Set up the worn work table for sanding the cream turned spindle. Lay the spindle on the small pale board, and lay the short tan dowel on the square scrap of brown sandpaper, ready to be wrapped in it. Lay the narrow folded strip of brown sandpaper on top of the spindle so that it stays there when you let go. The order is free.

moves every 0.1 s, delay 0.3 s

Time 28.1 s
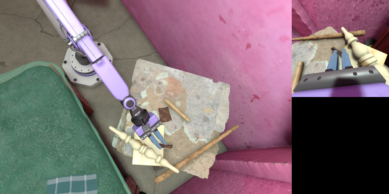C575 R517729262555553435424500435014e448669345

R495499508503511501500e506483501
R493499509503513501500e508482503
R493499511503514502500
R492500512503515502500
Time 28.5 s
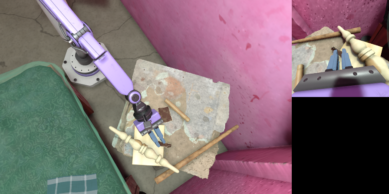C575 R516729264544556430415500447014e449666346

R491501512503514501500
R492501511502512501500
R494501510502509501500
R495502509502507501500
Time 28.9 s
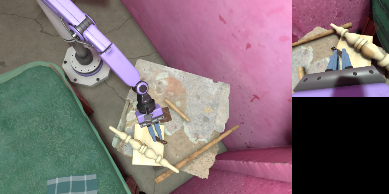C575 R513729269527560425406500466014e453659348

R496502505502506501500
R498501504501504500500
hold
R499500500500501500500
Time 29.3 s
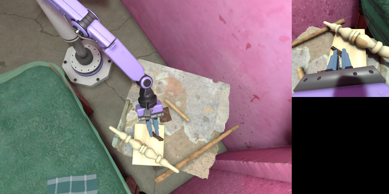C575 R510729273516562424402500479014e456656350

hold
hold
R500500500500500500515
hold
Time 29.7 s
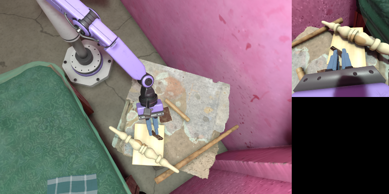C575 R509729273514563424402500482014e457655350

hold
hold
hold
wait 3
R500491502501499502500
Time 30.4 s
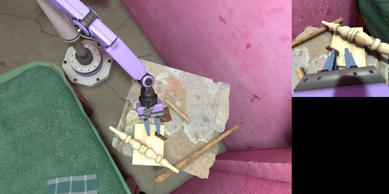C575 R509729273514563424402500482029e457655350

R500481504503497503500
R501480501505492504500
R503485498506487504500
R504490496506485503500
R504494496505484502500
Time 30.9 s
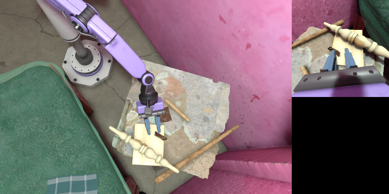C575 R509724274515565426402498478029e457649350

R505496497504482500500
R504498496503482499500
R504499497501482499500
R505500499500482498500
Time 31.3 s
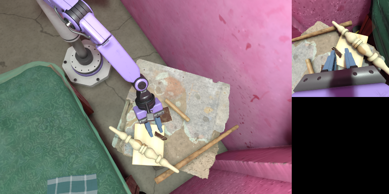C575 R511720273528572437410496456029e455639345

R504500498500483497500
R503500499499483496500
R503500500497484495500
R502500499496486495500
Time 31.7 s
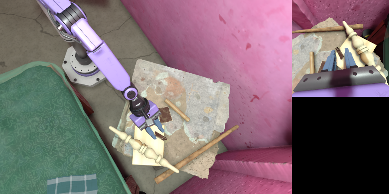C575 R513720272546572448426499433029e452635339

R502500500497488496500
R501501500497492497500
R501500499498496498500
hold
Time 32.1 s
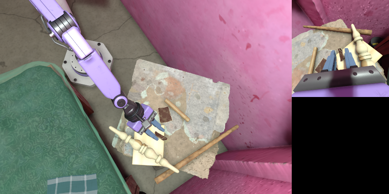C575 R514720272562566458443500418029e446639336

R500500500
hold
hold
R504507496
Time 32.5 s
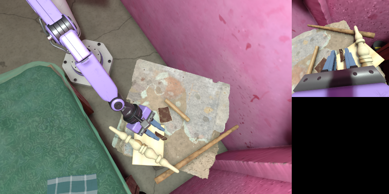C575 R515720272566564460448500414029e444642335

R508515494500500499500
R508519497
R504518497499500499500
R502514499
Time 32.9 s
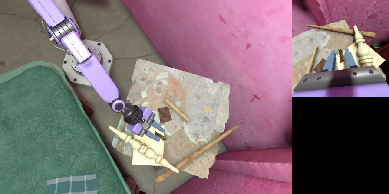C575 R516722271566564460448500415029e444643335

R500510500
R500505500
hold
hold
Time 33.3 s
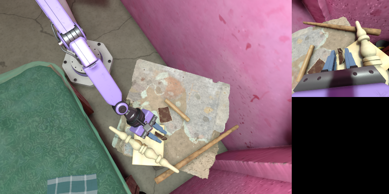C575 R518729270567563460448500414029e447653337

hold
R499501500500500500485
hold
hold
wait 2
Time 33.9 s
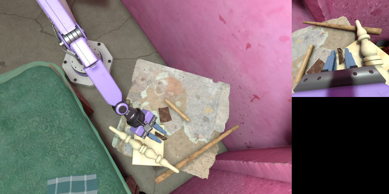C575 R517730270567562459448500414029e447655337

hold
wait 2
R501491501502500502500
R500479500503501503497
R498468496503506503496
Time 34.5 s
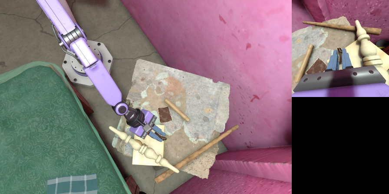C575 R517730270567562459448500414015e447655337

R493466494504511503509
R491472494503515503500
R489483492502517504500
R492493494501513503500
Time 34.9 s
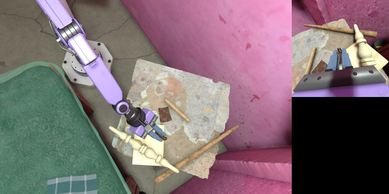C575 R517722269563566459445501417014e449643335

R496498497500506501500
R498500499500502500500
hold
hold
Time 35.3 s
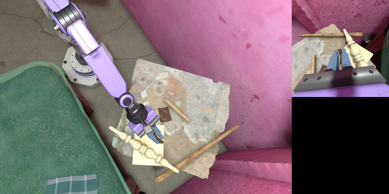C575 R513713266550570449428501430013e452631336

hold
R500500500500500500540
R500500500500500500540
R500500500500500500540
R500500500500500500532
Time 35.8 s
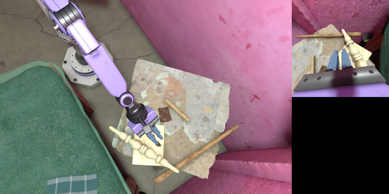C575 R513713266549570448427501432013e452631336

hold
hold
hold
hold
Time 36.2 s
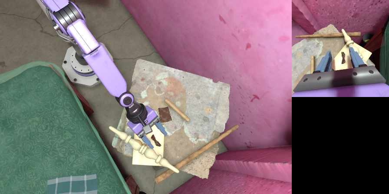C575 R513713266549570448427501432056e452631336

R500500500500500500470
hold
hold
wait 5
R500509499
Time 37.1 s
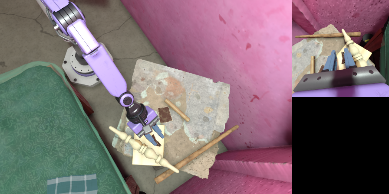C575 R513713266549570448427501432026e452631336

R500518497499500500500
R500524496
R500526497
R501524499
R500520499
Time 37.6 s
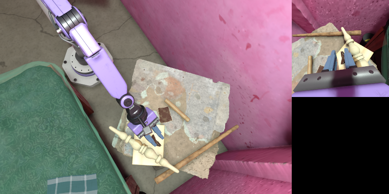C575 R513718265549570448427500432026e452635336

R500514499500501500500
R500510499
hold
R501502500500500500500
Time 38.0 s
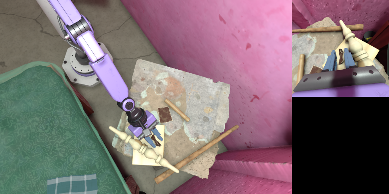C575 R513728265549570447427500432026e454646338

R500501500
hold
R500501501500500500489
R500501501
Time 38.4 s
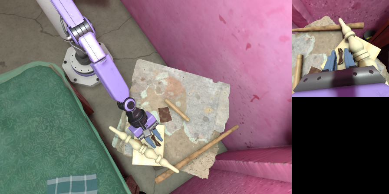C575 R513730264549569447426500432026e454650339

hold
hold
hold
hold
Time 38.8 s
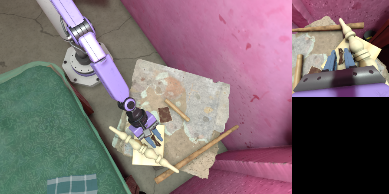C575 R513730264549569447426500432019e454650339

R499501500500500500495
hold
hold
hold
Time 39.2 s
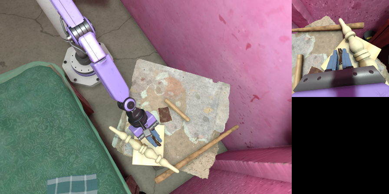C575 R513730264549569447426500432012e454650339

hold
R499501501500500500497
hold
R499501500
hold
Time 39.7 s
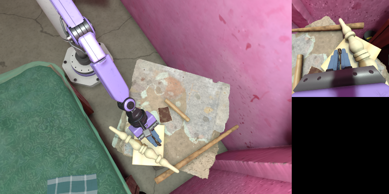C575 R513730264549569447426500432008e454650339

hold
R500499500
R500497500500500500505
R500495500
R500494500
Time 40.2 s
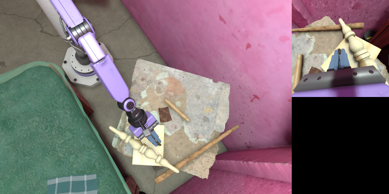C575 R513730264549569447426500432008e454650339

R500496500500500500497
hold
hold
hold
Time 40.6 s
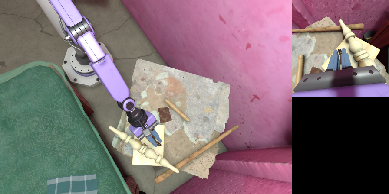C575 R513728264549569447426500432013e454648338

hold
hold
R500500500500500500515
hold
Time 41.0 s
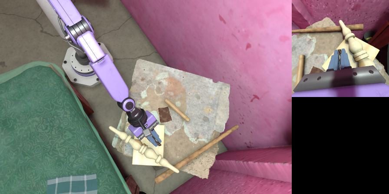C575 R513728264549569447426500432010e454647338

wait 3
R500501500
R500503500
R500504500
R500503500
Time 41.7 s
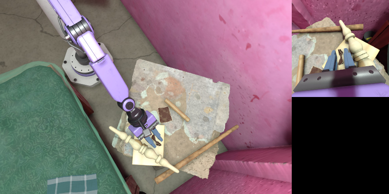C575 R513728264549569447426500432025e454647338

R500502499
R500502500
R500501500
hold
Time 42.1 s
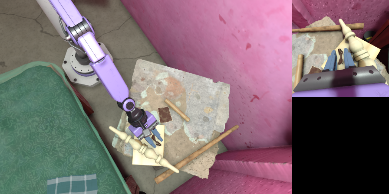C575 R513729264549569447426500432025e454649339

hold
R500500500500500500497
R500500500500500500496
hold
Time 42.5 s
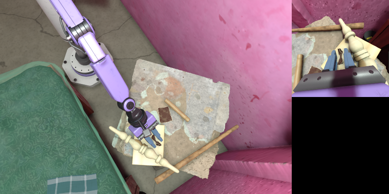C575 R513730264549569447426500432025e454650339

hold
R500500500500500500497
hold
R500500500500500500497
hold
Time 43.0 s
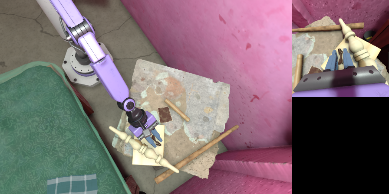C575 R513730264549569447426500432021e454650339

R500500500500500500497
hold
R500500500500500500497
hold
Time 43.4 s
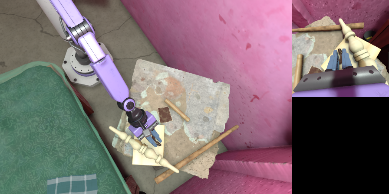C575 R513730264549569447426500432015e454650339

hold
hold
R500489499e497487495
R499477499500499500500e492474491
R492467497500496500500e483465488
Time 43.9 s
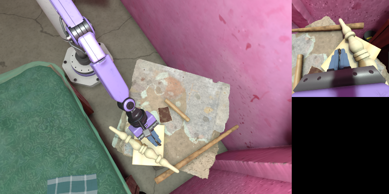C575 R513730264549569447426500432008e454650339

R485464495500492500500e478462487
R476474491500488500500e474473484
R472490490500484500500e473490483
R473502490500486500500
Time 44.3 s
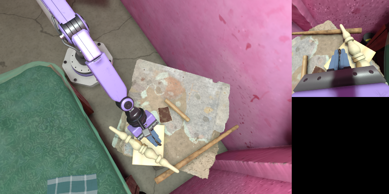C575 R512721264550569448428500430008e450640336

R481505493500490500500
R490504497501495500500
R496502499
hold
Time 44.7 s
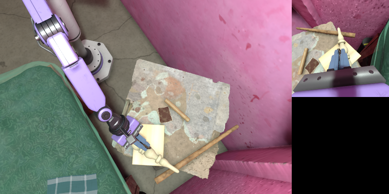C575 R501715259560569459443500418008e440634329

hold
hold
hold
R501505500
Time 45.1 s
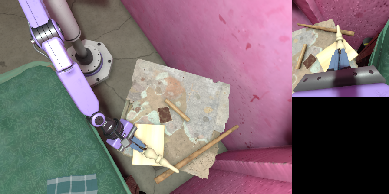C575 R498716259561569462447500415008e437636328

R501510500499499500500
R500510500
R499506499500500500500
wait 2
R500500500
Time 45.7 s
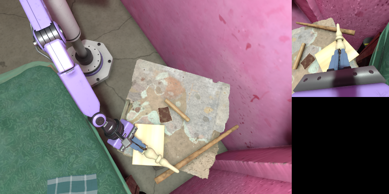C575 R498719259562569462448500415008e437639328

hold
R500500500500500500505
hold
R500501500
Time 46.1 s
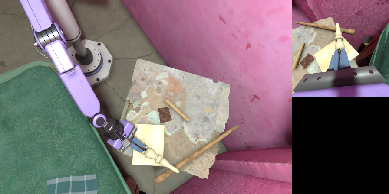C575 R498720259562569462448500415008e437640328

hold
hold
hold
hold
hold
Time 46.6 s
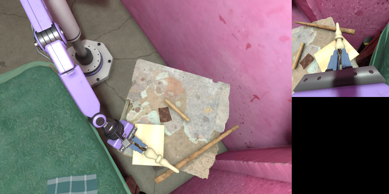C575 R498720259562569462448500415013e438640328

R500500500500500500506
hold
hold
hold
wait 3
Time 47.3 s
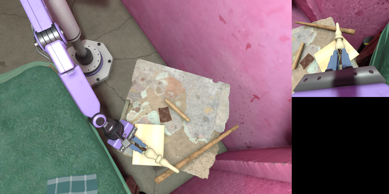C575 R498720259562569462448500415019e438640328

hold
R500500500500500500517
hold
hold
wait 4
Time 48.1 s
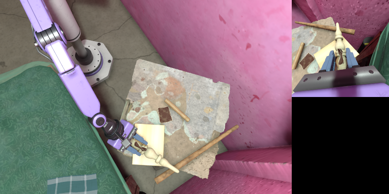C575 R498720259562569462448500415036e438640328

hold
R501487501
R503475503501501501500
R513475514503503504500
R526482528503505507500
R534490536502507506500
R533498537500507504500
